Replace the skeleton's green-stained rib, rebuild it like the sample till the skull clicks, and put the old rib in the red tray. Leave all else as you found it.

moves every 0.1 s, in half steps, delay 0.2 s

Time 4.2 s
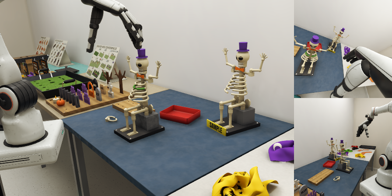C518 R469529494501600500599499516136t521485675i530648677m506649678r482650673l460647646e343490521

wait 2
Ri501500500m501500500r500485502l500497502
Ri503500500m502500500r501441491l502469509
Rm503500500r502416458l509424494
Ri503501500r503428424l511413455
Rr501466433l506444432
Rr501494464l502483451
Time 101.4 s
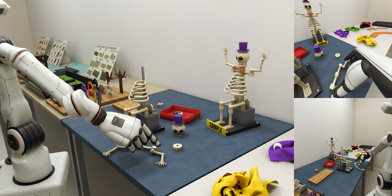C518 R484624496524581554591500458098t521484675i522646677m509562606r486557593l470555585e355529518

R508534521
R505524513
R502512507
hold
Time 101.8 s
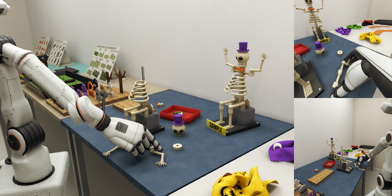C518 R486631501524581554591501458098t521484675i522646677m509562606r486557593l470555585e359529515

hold
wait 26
Rt500507502i499497501
Rt500513502i499492501
Rt500516501i500488501
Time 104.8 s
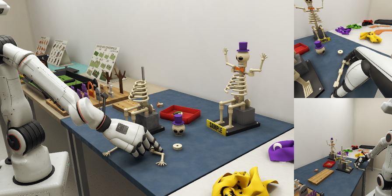C518 R486631501524581554591500458097t521485675i522645677m509562606r486557593l470555585e359529515

Ri500491500
Rt500505502i500497501m500500498r500500499l500500499
Rt500512503i500487503m500499495r500500496l500500496
Rt501522504i501477504l501500496
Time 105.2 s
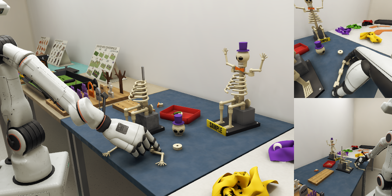C518 R486631501524581554591500458082t521496676i521638678m509562605r486557593l470555584e358529515

Rm500500495r500500496l501501496
Rt500527503i500481503m500500495r500500496l501501496
Rt501527503i499484502r500501496
Rt501528503m500500496r500501496l501501497
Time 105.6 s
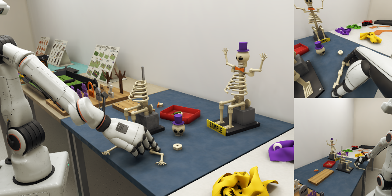C518 R486630501525581553591500458084t521492677i523633681m509561599r486557588l470556579e358529515

Rm500500496r500501496l500501497
hold
Rm500500496r500501496l500501497
R500498500496498504500
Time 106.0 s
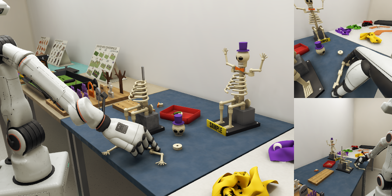C518 R486630501525581553591500458083t522493677i523634680m509561594r486558584l470557576e358529515

R501492501490498505500m500501497r499501497l500501498
R502488504483500506500
R502490504481500509500t501527503m500502498r499502499l500501499
R503492500482502511500
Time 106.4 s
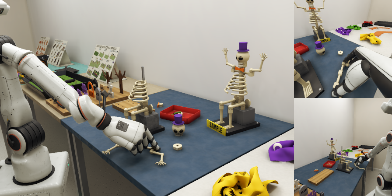C518 R486629501523584549591499459082t522494677i522633681m509562590r486559580l469559573e355529516

R504496496485504510500t500523502i499484501m500502499r500502499
R507502493486506509500i499490500
R507506493488506508500t500514501
R505508491489506509500t500512500i499496499
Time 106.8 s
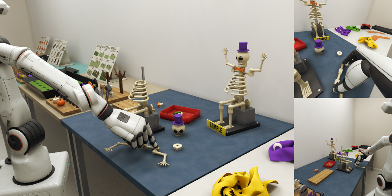C518 R486626500520591537590498457062t522507679i523618683m509564589r486560580l469559572e352530516

R505504491489508509500t501510499i500499498
R507496493489508506500t499504497i499495496m500498517r500496514l502496512
R507496493490506505500t499497497i499507495
Rt499489498i499514496m500497512r500498512
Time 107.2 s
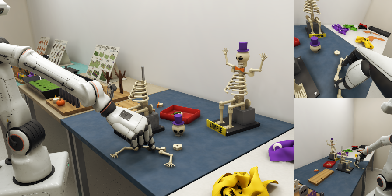C518 R487627497517595527587498451041t522523679i522607682m509563592r486559582l469558574e352530515

Rt500484499i500521498m500500503r500500503l500500503
Rt500483500i500518500m500500501r500500501
Ri500511500
R500498500
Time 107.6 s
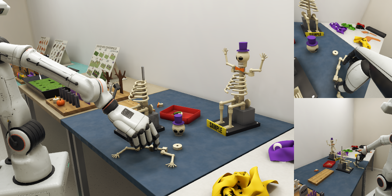C518 R488627497516596525587498450066t521507677i522627678m509561605r486557593l470555584e353530514

Rt500502500i500499500
R500490500t500509500i500493500
R499480499t500511500i500488500
R501468496t500510500i500489500
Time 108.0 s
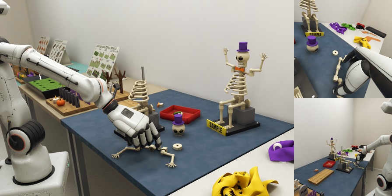C518 R488627497516596525587498450072t521503677i521631678m509562606r486557594l470555584e353530514

R503462491t500510500i500489500
R513472480506496500500t500509500i500488500
R527490465510490498500t500509500i500488500
R537500455514486497500t500509500i500488500
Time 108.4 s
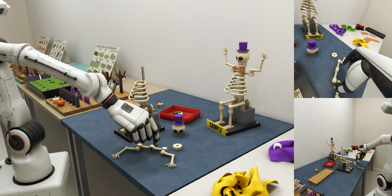C518 R488620496516595525587498451052t521516677i521616678m509562606r486557594l470555584e352530515

R539500449515484495500t500509500i500488500
R543500445517482494500t500510500i500488500
R546498444518482492500t500511500i500488500
R547498443518484492500t500511500i500494500
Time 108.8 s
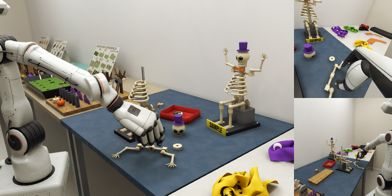C518 R497619486515592537592501461033t521527677i522601678m509562606r486557594l470555584e368528511

R545500446517484494500t500503499
R546502444518484495500t501508498i501490498m500500498r500501498l500500499
R545508446518484495500t500503500i500498500m499500500r500501500l500500501
R538510453515486495500l500500501
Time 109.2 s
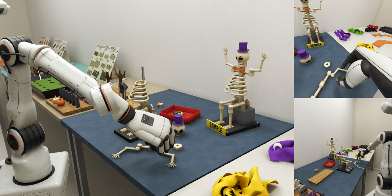C518 R507619475512586550597501475019t521537677i522593678m509562606r486557594l470555584e387532498

R519506477t500501501m500500501r500500501l500500501
R503500494503500497500t500502500i499502500
hold
hold
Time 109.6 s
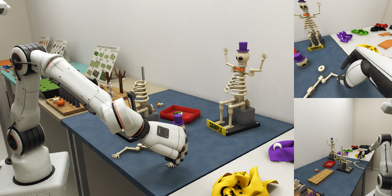C518 R513620467509581558599501483014t522541677i522590678m509562605r486558594l470555585e396536490

hold
hold
hold
hold
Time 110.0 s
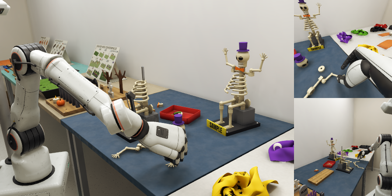C518 R513620467510581558598500483013t522542677i522590678m509562606r486557594l470555585e396536490

hold
R499498501m499500500
hold
Ri501500500
R499498501
hold
Ri500501500
R500510511
R502524521m499500500
R502534527
R502534527
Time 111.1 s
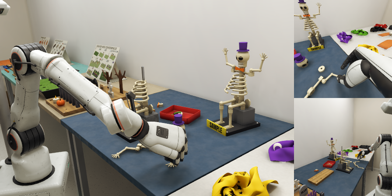C518 R513622469510581558599500483013t522542677i523590678m508562606r486557594l470555585e396536490

R501528523
R501518514499500499500m499500500
R500510508i500501500
R499502504
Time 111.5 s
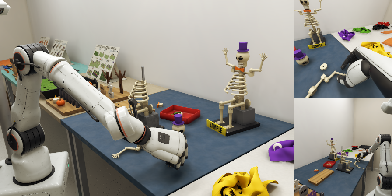C518 R514629474510581558599500483013t522542677i523590678m507562606r486557594l470555585e397536491

Ri501501500m498500499
hold
Ri502501500
R500500500i501501500m499499500
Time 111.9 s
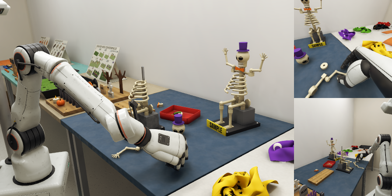C518 R514630474510581558599500483013t522542677i525590678m506563606r486557594l470555585e397536491

R500504500m499499500
R499506501m498499500
R497506500
R499498501i500501500
R499498501t499500500i501501500m498500500
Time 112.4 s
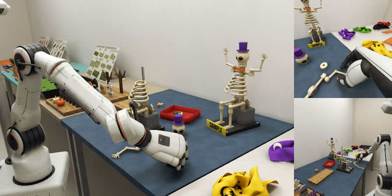C518 R514631474510581558599500483012t522542676i526590678m504562606r486557594l470555585e398536491

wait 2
Ri500502500m498500499
Ri501502500
Ri501505500
R501500499502500510500t499504500i500502500
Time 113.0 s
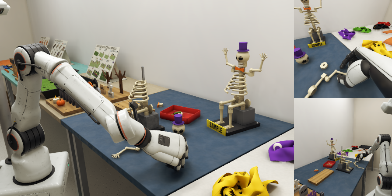C518 R514631474510581558599500483012t522542676i529590677m502562606r486557594l470555585e398536491

R504502498504502523500i499502500m499500500
R504502498502502521500t500504500i500502500
Rt500504500
Rt500504500m499500500
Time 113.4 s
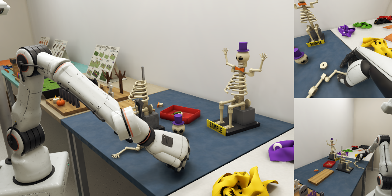C518 R515631474501580559598512482010t521546676i530592677m502562605r486557594l470555585e401538490

Rt500504500i499507500
Rt500504500i499508500
Rt500504500i497508500m501500500
Ri496508501m502500500
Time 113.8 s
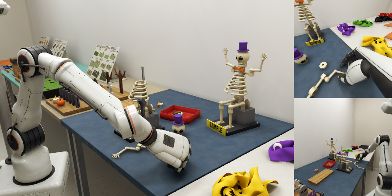C518 R515631474501581559598512482008t522551677i530598677m501562605r486557594l470555585e401538490

R499500501t500503500i496507501m503500500
Rt500503500i496506501m503500500
Rt500503500i496505500
Rt499503500m502501500
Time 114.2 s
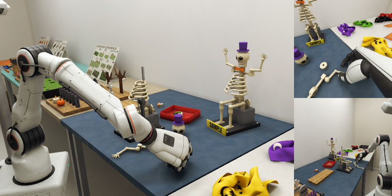C518 R515631474501581559598512482006t522554677i527603678m505561605r486557594l470555585e401538490

Rt500503500i497504500
Rt499503500i497504501
Rt500499500i498503501m501500500
R499506499500500503500t500506498i498496500m501500498r500500498l501500498
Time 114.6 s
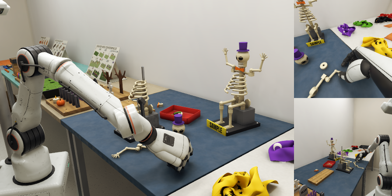C518 R515630474502580559598511482004t522558677i525603677m507562605r486557594l470555585e401538490

Rt501513495i499489498m501500495r500500496l501501496
Rt502516494i500486497r500500496
Ri500488498m501500495r500500496l501501496
Rt501506498i499494499m501500496r500500496l501501496
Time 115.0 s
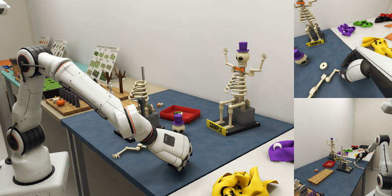C518 R515631474501580560598512482000t523571672i525592675m508562600r486557590l470556581e401538490

Rt499499501i498500501m501500496r500500496
Rt499495503i498505502m501500496r500501496l500500497
Rt499494503m500501498l500501498
R497502500t500498501i500503501r500501499l500500499
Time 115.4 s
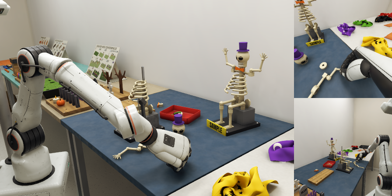C518 R515631474501580560598512482000t522570673i523591676m509562596r486558586l470557578e401538490

R497498500t501503498i500500499m500500502r500500501l500500501
R497496503494500500500r500499502
R499490507482498499500i500500499l501500501
R499488510470498500500
